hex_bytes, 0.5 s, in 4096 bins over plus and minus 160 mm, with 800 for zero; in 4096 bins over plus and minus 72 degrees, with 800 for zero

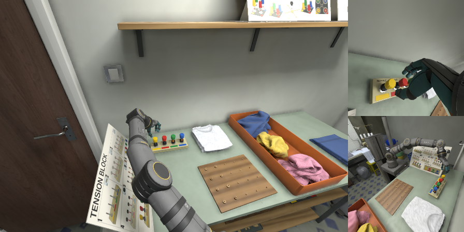R -113 539 633, 4 100 6, 54 -7 84, 40, tips 11 13 104, 20 65 105, 5 66 105. Base. Camera 1482, 0 56 83, 100 0 0

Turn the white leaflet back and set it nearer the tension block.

7AB35F4FA8068047C27F880080080080080080080080080D800800800
